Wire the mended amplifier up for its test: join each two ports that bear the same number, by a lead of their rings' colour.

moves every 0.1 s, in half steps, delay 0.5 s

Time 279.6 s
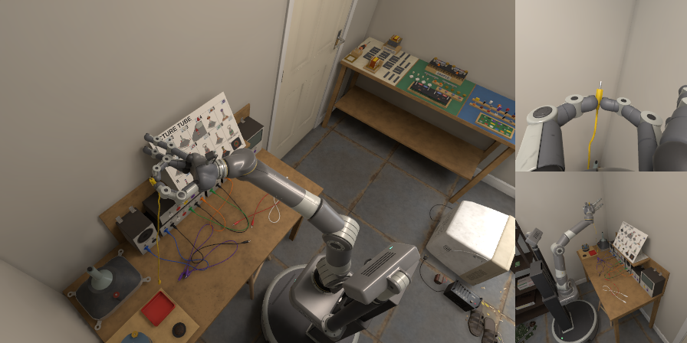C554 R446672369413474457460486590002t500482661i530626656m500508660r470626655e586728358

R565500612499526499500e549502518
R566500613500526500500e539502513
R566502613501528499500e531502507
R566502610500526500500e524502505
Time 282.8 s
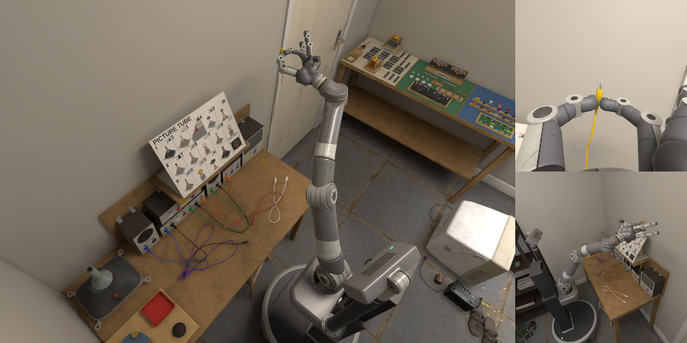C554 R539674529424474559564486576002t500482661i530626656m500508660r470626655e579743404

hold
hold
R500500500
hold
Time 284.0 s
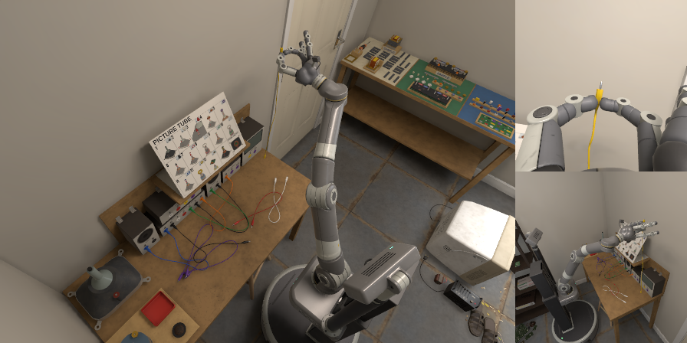C554 R539674528424474559564486576002t500482661i530626656m500508660r470626655e579743404

hold
hold
hold
hold
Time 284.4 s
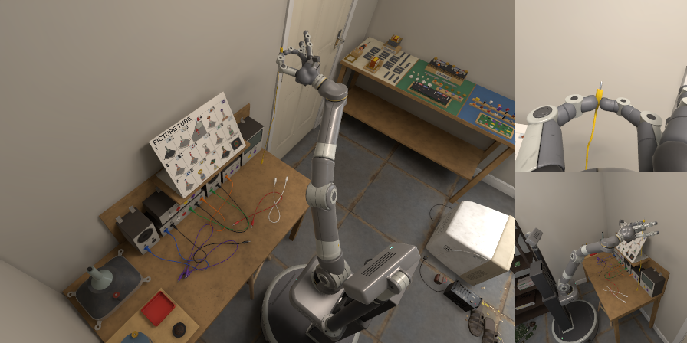C554 R539674528424474559564486576002t500482661i530626656m500508660r470626655e579743404

hold
hold
hold
hold
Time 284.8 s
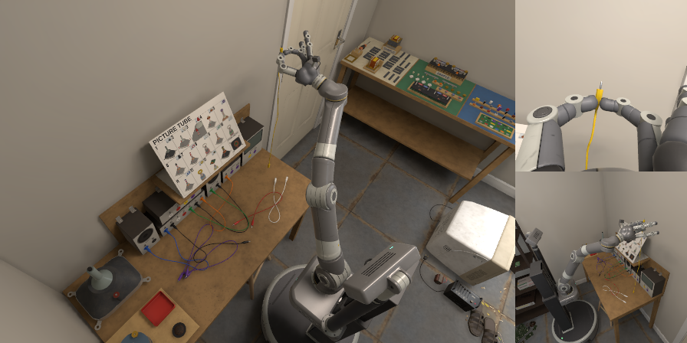C554 R539674528424474559564486576002t500482661i530626656m500508660r470626655e579743404

hold
hold
hold
hold
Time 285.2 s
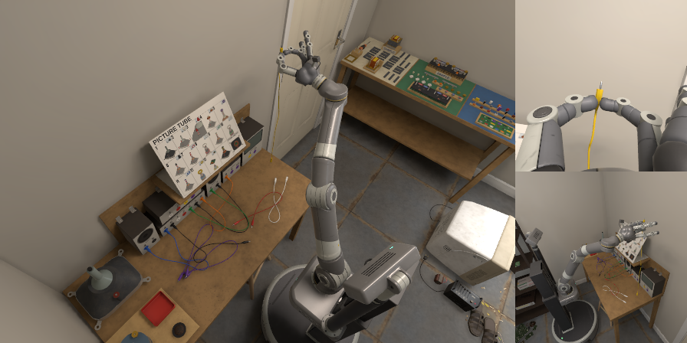C554 R539674528424474559564486576002t500482661i530626656m500508660r470626655e579743404

hold
hold
hold
hold
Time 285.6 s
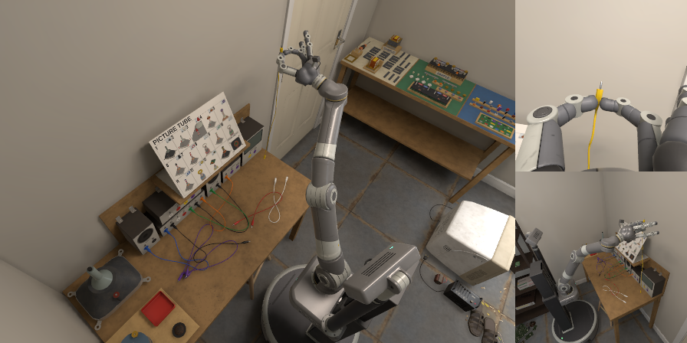C554 R539674528424474559564486576002t500482661i530626656m500508660r470626655e579743404

hold
hold
hold
hold
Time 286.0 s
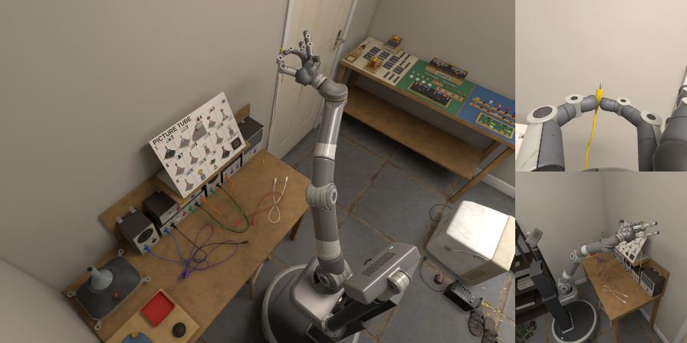C554 R539674528424474559564486576002t500482661i530626656m500508660r470626655e579743404

hold
hold
hold
hold
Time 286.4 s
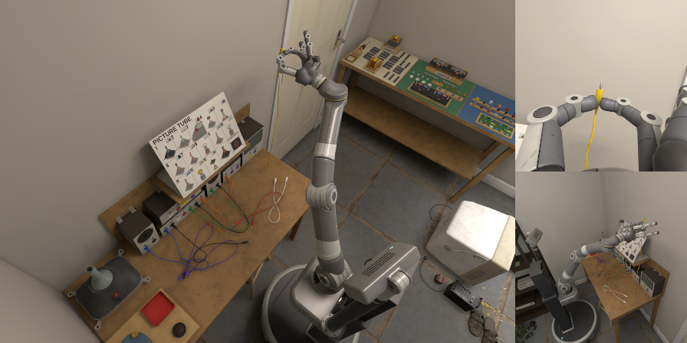C554 R539674528424474559564486576002t500482661i530626656m500508660r470626655e579743404

hold
hold
hold
hold
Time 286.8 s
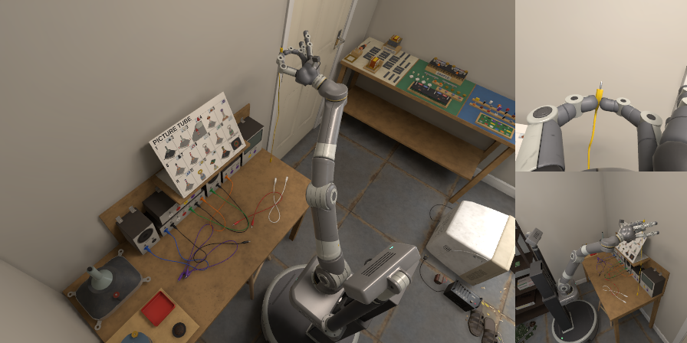C554 R539674528424474559564486576002t500482661i530626656m500508660r470626655e579743404

hold
hold
hold
hold
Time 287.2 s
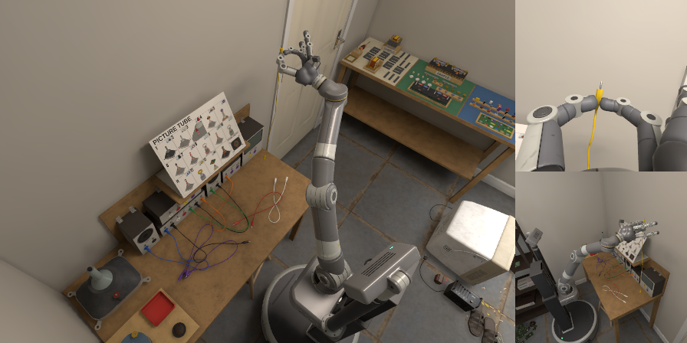C554 R539674528424474559564486576002t500482661i530626656m500508660r470626655e579743404

hold
hold
hold
hold
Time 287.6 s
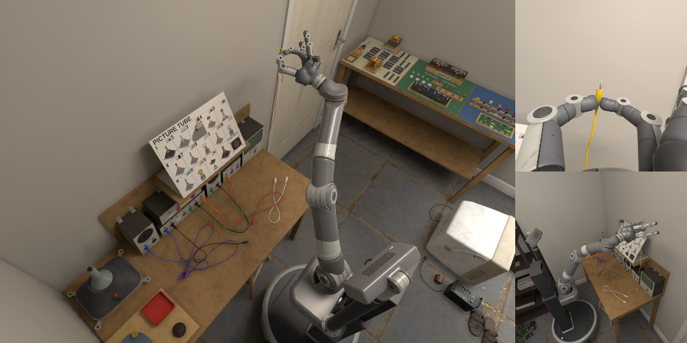C554 R539674528424474559564486576002t500482661i530626656m500508660r470626655e579743404

hold
hold
hold
hold
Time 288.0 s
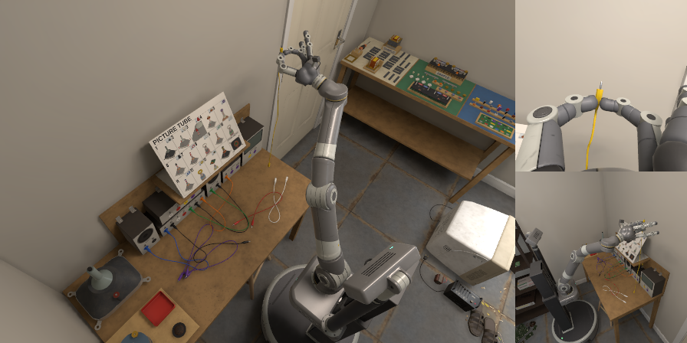C554 R539674528424474559564486576002t500482661i530626656m500508660r470626655e579743404

hold
hold
hold
hold
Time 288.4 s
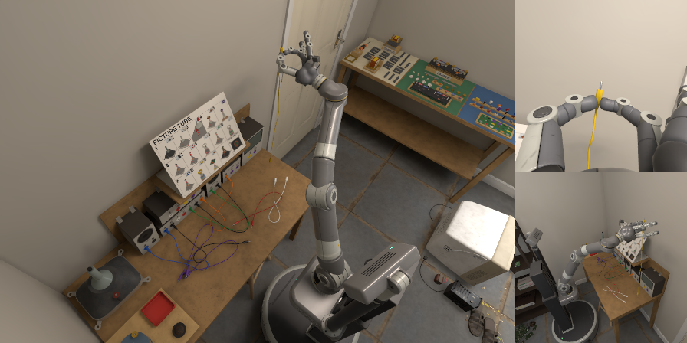C554 R539674528424474559564486576002t500482661i530626656m500508660r470626655e579743404

hold
hold
hold
hold
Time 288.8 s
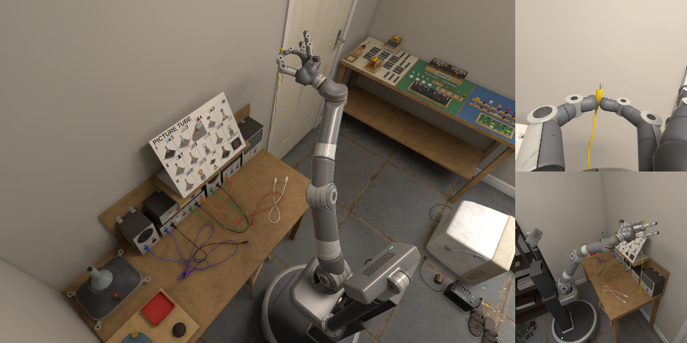C554 R539674528424474559564486576002t500482661i530626656m500508660r470626655e579743404

hold
hold
hold
hold
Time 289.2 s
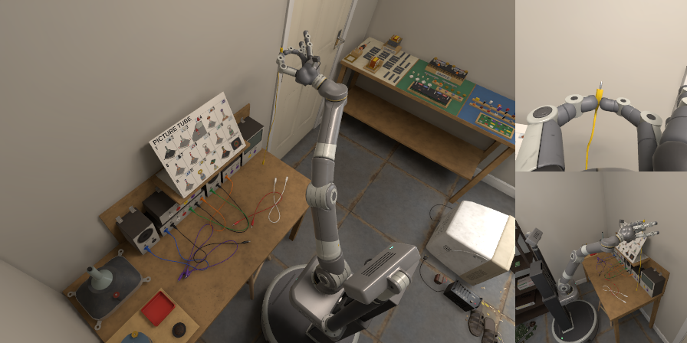C554 R539674528424474559564486576002t500482661i530626656m500508660r470626655e579743404

hold
hold
hold
hold
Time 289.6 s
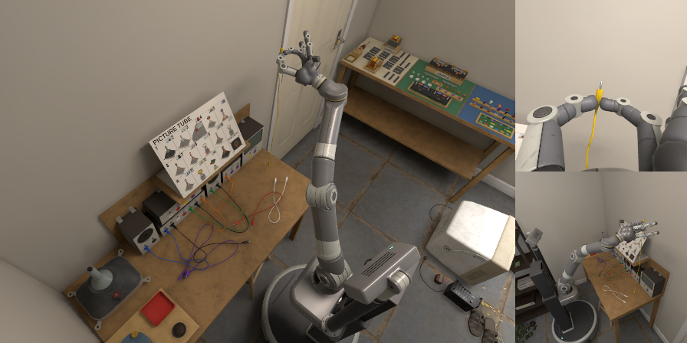C554 R539674528424474559564486576002t500482661i530626656m500508660r470626655e579743404

hold
hold
R500508500
R500518500
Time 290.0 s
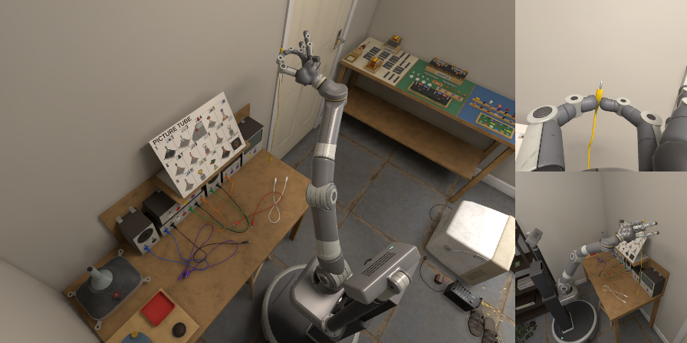C554 R539674528424474559564486576002t500482661i530626656m500508660r470626655e579743404

R500528500
R499534499
R500528500
R500520500
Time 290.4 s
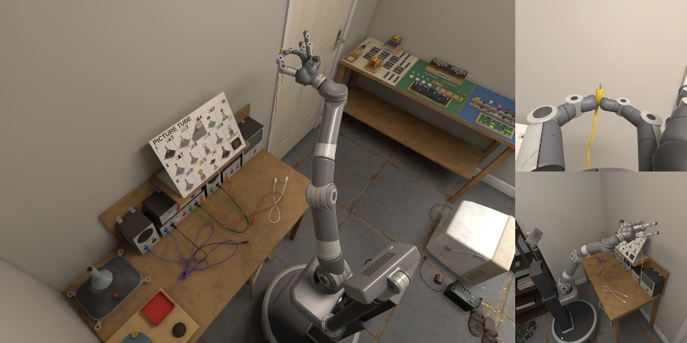C554 R539674528424474559564486576002t500482661i530626656m500508660r470626655e579743404

R500518500e490500493
R501516499
R500514500
R500512500
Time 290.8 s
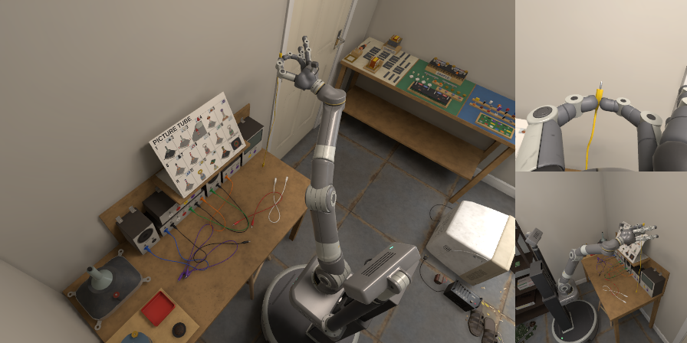C554 R539680528424474559564486576002t500482661i530626656m500508660r470626655e577741400

R500512500
R500514500
R501514499
R500512497
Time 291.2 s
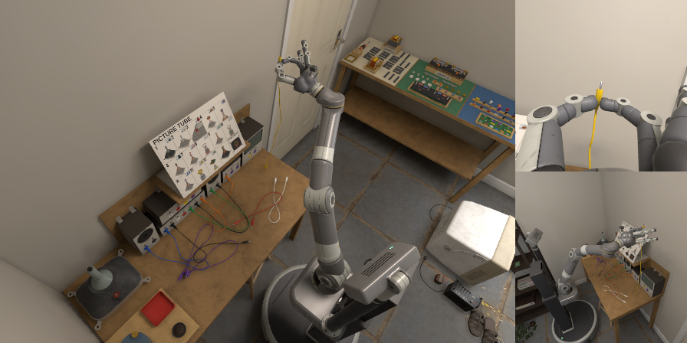C554 R539684528424474559564486576002t500482661i530626656m500508660r470626655e576741398

R497512497
R496514496
R489516483499502499500
R482518468497502497500
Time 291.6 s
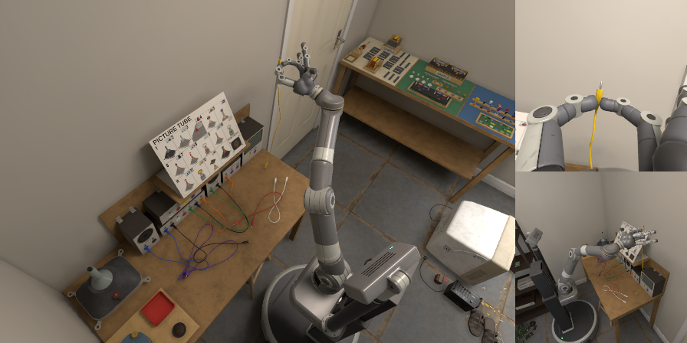C554 R539687529424474559564486576002t500482661i530626656m500508660r470626655e575740397

R472524455494500497500
R464536449492500494500e540464422
R457544444489502491500e573460417
R456546440489500491500e587466426
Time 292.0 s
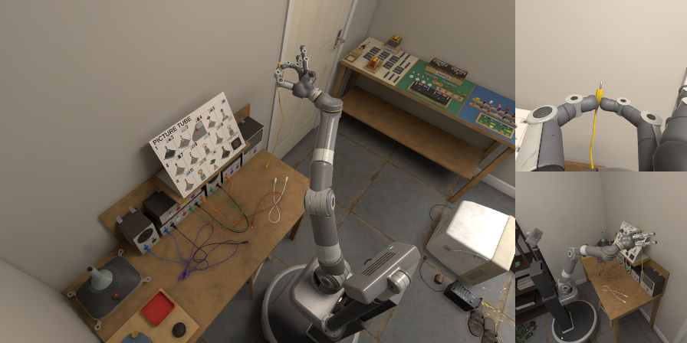C554 R539690527424474560564486576002t500482661i530626656m500508660r470626655e575739394

R453552440486500491500e592476440
R450554440485500489500
R450554437485500487500
R452554438485500487500
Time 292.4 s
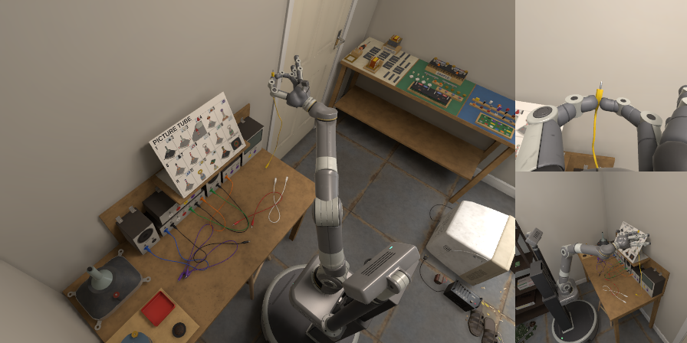C554 R532697517424479561564488576002t500482661i530626656m500508660r470626655e579733380

R449554438485500489500
R449554438485502489500
R450556440488502490500
R453560443489500491500
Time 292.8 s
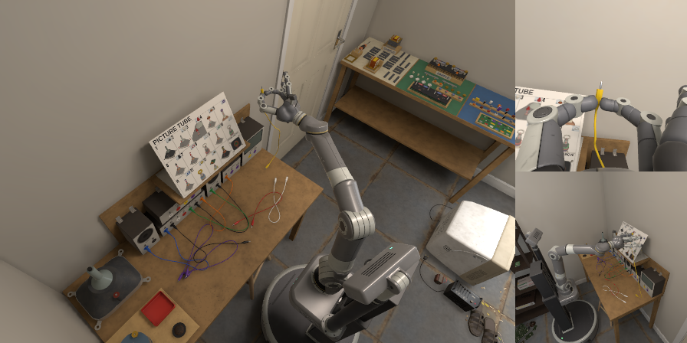C554 R521709504423490563564491576002t500482661i530626656m500508660r470626655e601727367

R461566454490500493500
R472568469492500494500
R482568481493498495500
R495568494495498494500e512502516
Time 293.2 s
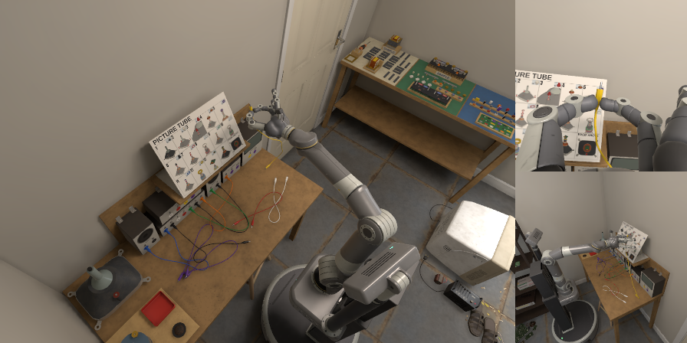C554 R510721490424503565565494576002t500482661i530626656m500508660r470626655e618728364

R501566504495500494500e489498500
R508570512495500494500e471494489
R513582520490500493500e459494488
R521588529488500490500e455494495
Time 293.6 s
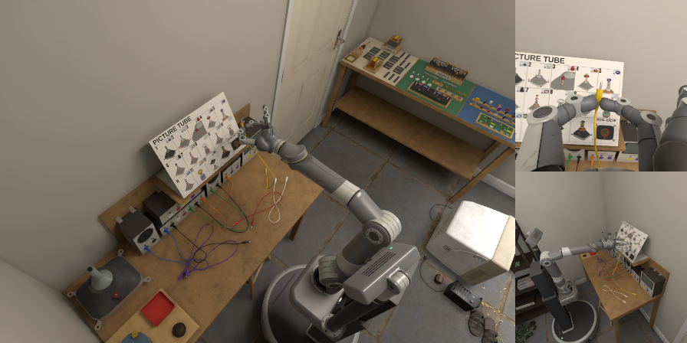C554 R503734481424510565565495576002t500482661i530626656m500508660r470626655e622728363

R523588534486500488500
R524588535485500489500
R524586535484500488500
R525584539485500487500
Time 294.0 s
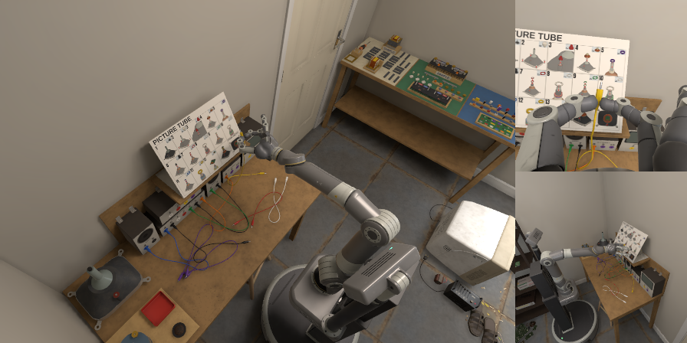C554 R503751482425516564564496577002t500482661i530626656m500508660r470626655e621728364

R525584539485500487500
R525584539485500487500
R524582541486500488500
R525582542486500488500
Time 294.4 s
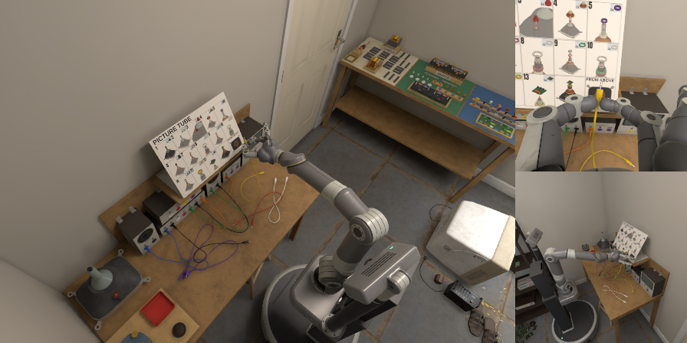C554 R509771489426529561564499577002t500482661i530626656m500508660r470626655e610727364

R524584541485500487500
R524582541485500487500e421532550
R522582542486500488500
R521584543486500488500
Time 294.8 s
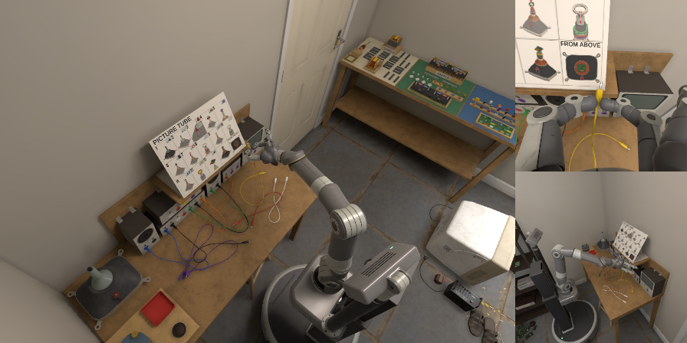C554 R514789498430543557564502577002t500482661i530626656m500508660r470626655e594728368

R521584543486500488500
R518582543486500488500
R519582545486500488500
R516582545485500489500
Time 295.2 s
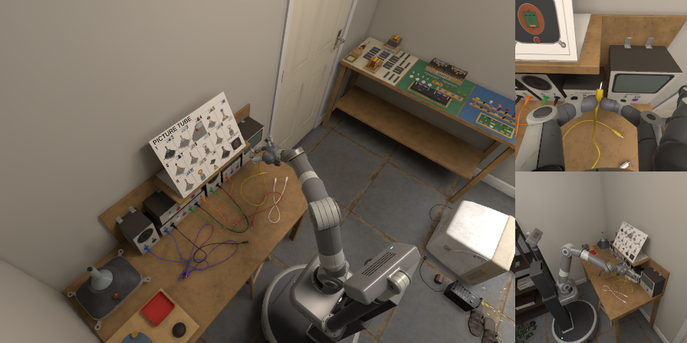C554 R519808507434556551563504577002t500482661i530626656m500508660r470626655e576734378

R515584546486500488500
R508582544488500490500e470566565
R500574544490500493500e475564558
R494564538495500494500e482556549
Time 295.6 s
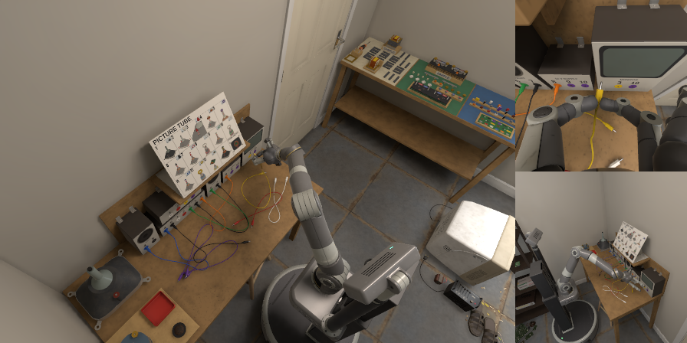C554 R524827517440567544564507577002t500482661i530626656m500508660r470626655e564743392

R490542525497500497500e487538531
R488522514
R494506505
R501502501
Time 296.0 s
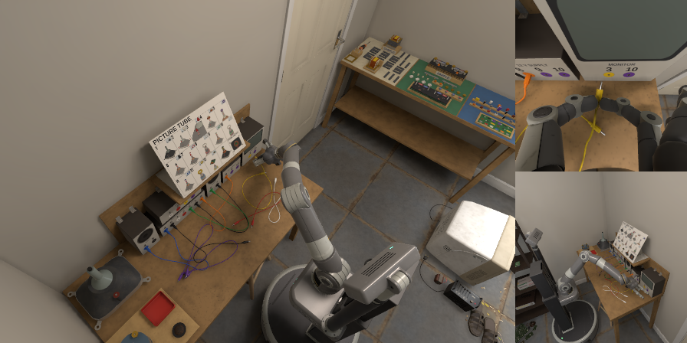C554 R526846526445576536564510576002t500482661i530626656m500508660r470626655e557757408

hold
R500500500
hold
hold
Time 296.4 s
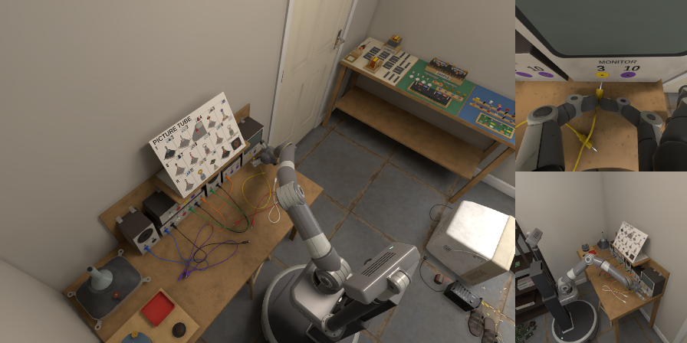C554 R524854531447578534564511576002t500482661i530626656m500508660r470626655e554766416

hold
R501498501500496500500
R501498504500490500500
R503500506501482501500
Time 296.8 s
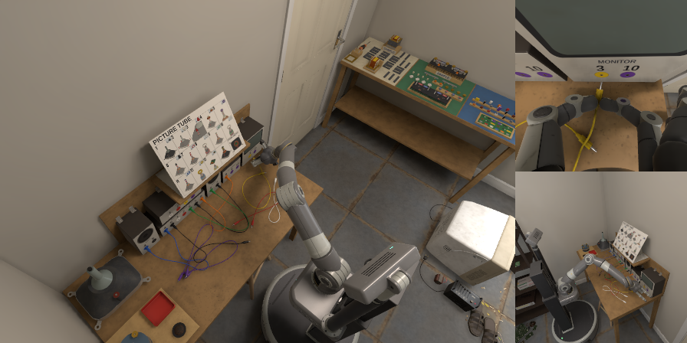C554 R524854532447577534564511576002t500482661i530626656m500508660r470626655e554766416

R500500506501478501500
R503500506501482501500
R501498504500488503500
R500500503499494501500
R500500500
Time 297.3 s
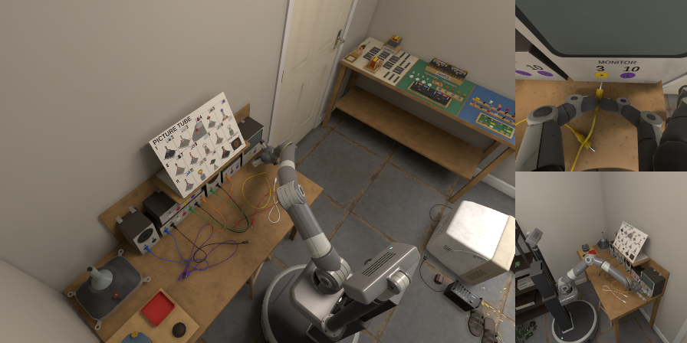C554 R524854532446577532561510578002t500482661i530626656m500508660r470626655e555767417

hold
hold
hold
R506496497501502499500
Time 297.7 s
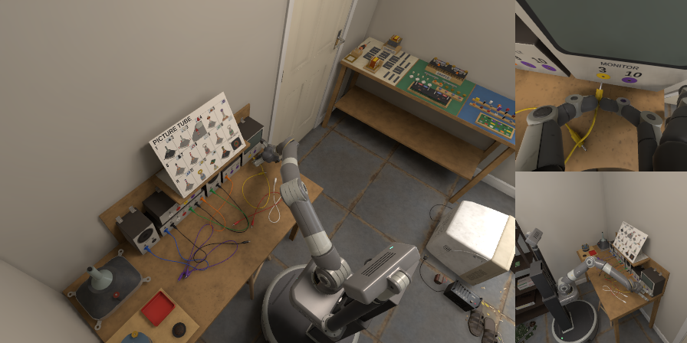C554 R524854533441577525550510586002t500482661i530626656m500508660r470626655e559769422

R513494493504504496500
R526494490510514491500
R539498489516524485500
R546510485516528485500
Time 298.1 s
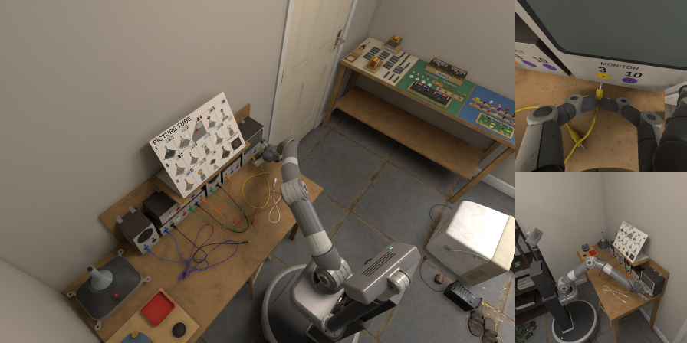C554 R524854533441577524549511586002t500482661i530626656m500508660r470626655e559769423

R546526482513530485500
R540536482510528488500e465494459
R532536482506524492500
R522532488503516494500
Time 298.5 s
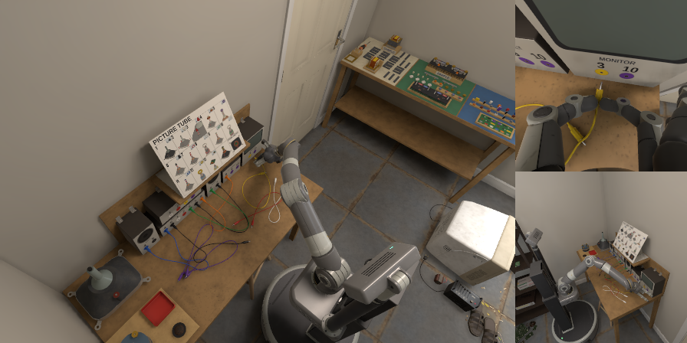C554 R528854532445577531554506584002t500482661i530626656m500508660r470626655e557766419

R510520493502508496500
R503510497
R500504497
hold
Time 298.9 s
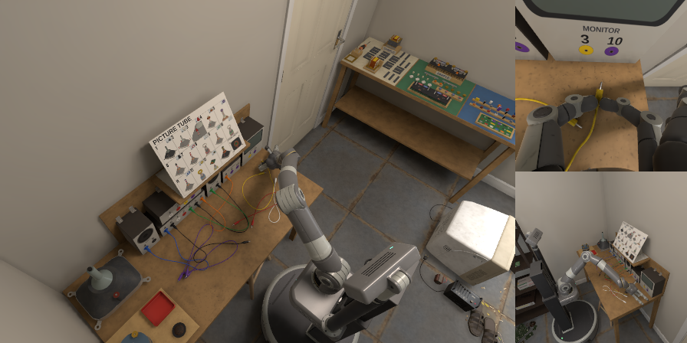C554 R538858529461578549570491570002t500482661i530626656m500508660r470626655e551761407

hold
Rt500514491m500481488
Rt500499500m500499500
Rt500498500m500501500
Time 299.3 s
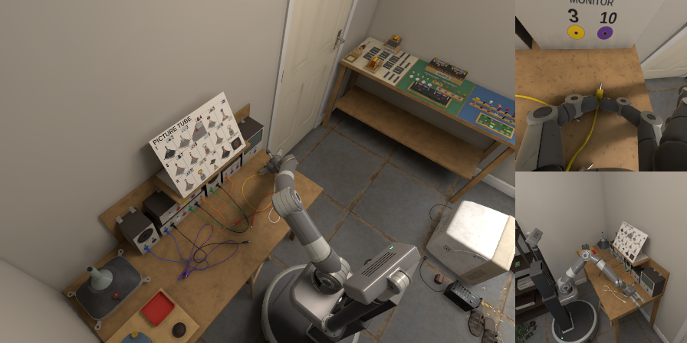C554 R541862527467578553576488564002t500482661i530626656m500508660r470626655e549761405

Rt500497500m500503500
Rt500496500m500504500
Rt500493499m500509500
Rt500491498i500499501m500511500r500499501
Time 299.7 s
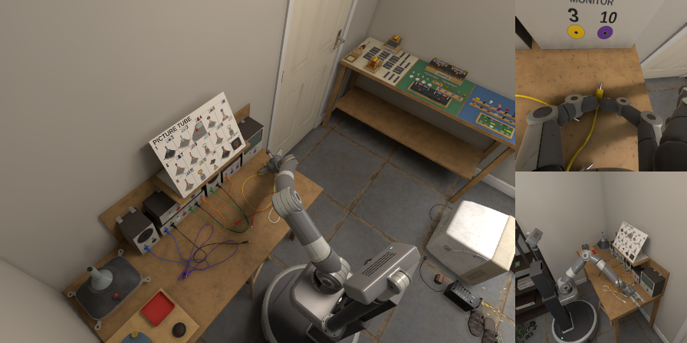C554 R541862527467578553576488564002t500482661i530626656m500508660r470626655e548761405

Rt500493498
Rt500496497r500499501
Rr500499501
Rt500502499
